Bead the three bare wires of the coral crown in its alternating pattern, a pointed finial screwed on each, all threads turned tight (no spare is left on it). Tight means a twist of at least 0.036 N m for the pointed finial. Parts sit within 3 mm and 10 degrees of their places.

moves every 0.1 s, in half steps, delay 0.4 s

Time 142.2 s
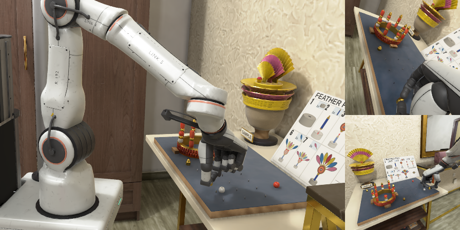C515 R536613500500600499549501587000t524551655i526580657m509563593r485560583l469558575e438501497

R486468594504476501500t500506497m500501497r500501497l500501498
R489468593503476500500
R487468597503476500500t501506497
R486468594504476501500
R486468594504476501500
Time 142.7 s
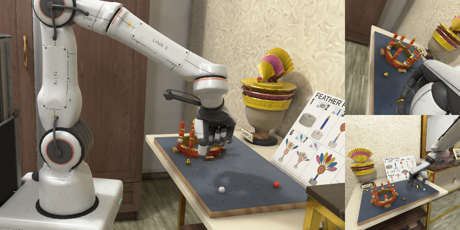C515 R533603528500600498526502597000t524551655i526580657m509564590r486560581l469559573e433501497

R488470592504476501500
R488470592504476501500
R489474583504478501500
R490484565503484502500
R496502536503492502500
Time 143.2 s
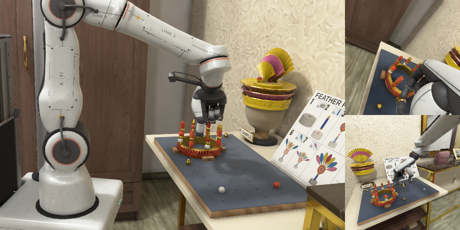C515 R529595554501600498503502600000t525551655i526580657m510564589r486561580l469559573e437501497

R499518512503496500500
R500516497
Rt500505498
Rt500503498i501496498
Rt500503499i501497499m500499502r500500502l501499502
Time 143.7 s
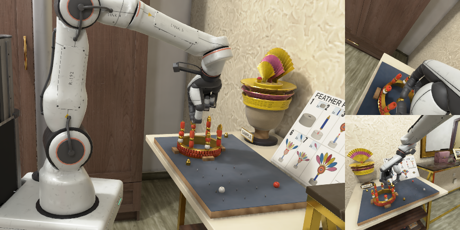C515 R527593569500600499490501599000t525551655i526580657m510564589r486561580l469559573e443502500

Rm500499504r500499503
Rl501499503
Ri500497498m500500503r500499502
R500498497
hold
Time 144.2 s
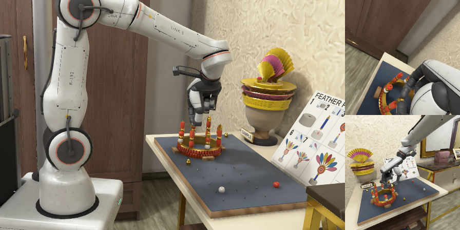C515 R527594569501600500490500600000t525551655i526580657m510563590r486561581l469559574e443502500

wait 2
R498500499
R498504499
R498508499
R497508498
R497506498
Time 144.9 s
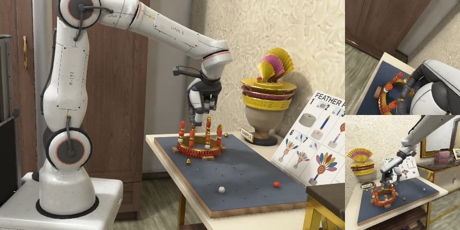C515 R528594569501600500490500600000t525551655i526580657m510563594r486559584l469558576e443502500

R498504499
R501504498
R500504497
R500504497
R498504499
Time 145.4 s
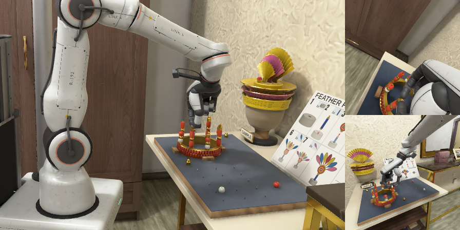C515 R527596569500600500490500600000t525551655i526580657m510563594r486559584l469558576e444502500

R498498499
hold
hold
hold
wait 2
Rt500502499
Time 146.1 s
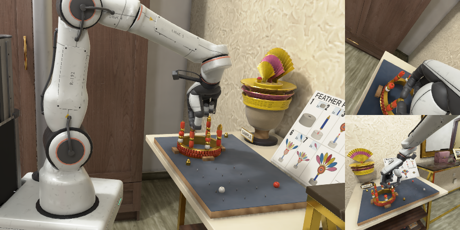C515 R527597569500600500490500600000t524551655i526580657m510563594r486559584l469558576e444502500

Rt500501500i500499500
Rt500499500i500501500
Rt500498500i500502500
Rt500497500i500503500
Rt500497500i499503500
Rt500499500i499503500m500499504r500498504l500499502
Rm499499507r500497505
Rm499499507r500497505l500499502
Rm499500507r500499504l500500502
Rm500500503r500500503l500500502
Rm500501503r500500503l500500502
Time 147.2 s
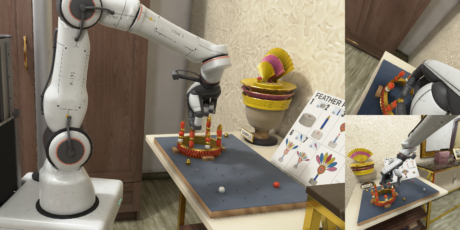C515 R527597569500600500490500600004t524548655i525584657m510562596r486558586l469557577e444502500

R497500500r500501502l500500502
Rr500501502l500500502
Rm500500501l501500502
Rl501500502
hold
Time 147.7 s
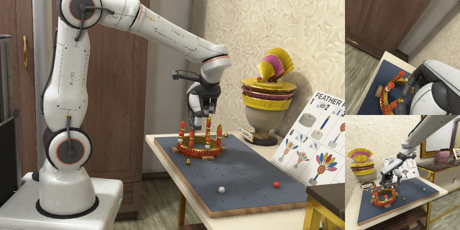C515 R527597569500600500490500600004t524548655i525586657m509562604r486556592l469557581e444502500

Rt500504500i500496500l501499502
Rt500505500i501494500
Rt500501500l500499501
R500498500t500499499i501494499
R500498500i500494499
hold
Rt500502499i500499499
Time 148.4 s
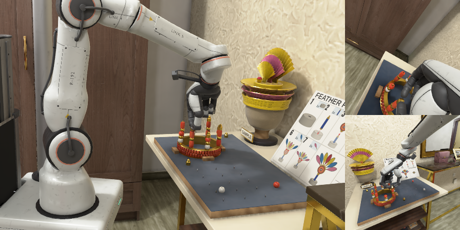C515 R527597569501600500490500600001t524550655i525583657m509562605r486557594l470556584e444502500

Rt501505499i501497498m500500498r500500498l501500498
Rt501506498i501496497m500500495r500500496l501501496
Rr500500496
Ri501495497m500500495r500500496l501501496
Rm500500496r500500496l501501497
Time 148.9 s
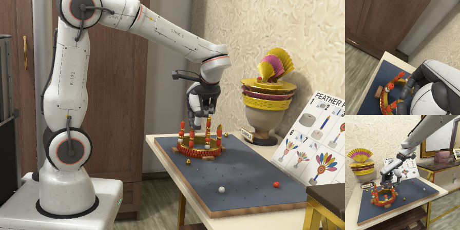C515 R527597569501600500490500600000t524549655i526578657m509562604r486557593l470556584e444502500

Rt500503499i500497499m500500496r500500496l500501497
Rm500501496r499501497l499501497
Rm500501498r499502498l500500499
Rm500501500r499502500
hold
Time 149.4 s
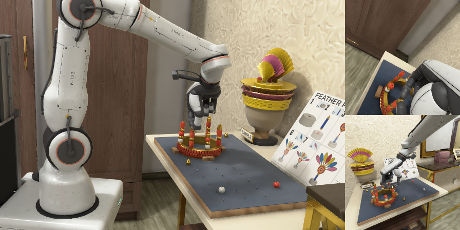C515 R527597569500600500490500600000t524549655i526578657m509562597r487557586l470557578e444502500

hold
hold
Rm500499501l500499501
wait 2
Rt501504498i501496498m500500501r500500501
Rt500497500i500503500m500500503r500500503l500500502
Rt499495500i500505500m500500504r500499504l501500503
Rt496496500i503504500m500501504r500500504l501500503
Rt492500500i508500500m500501503r500500503l501500503
Rt489504500i511496500m500501503r500500503
Rt490506500i509495500m500500503l500500502
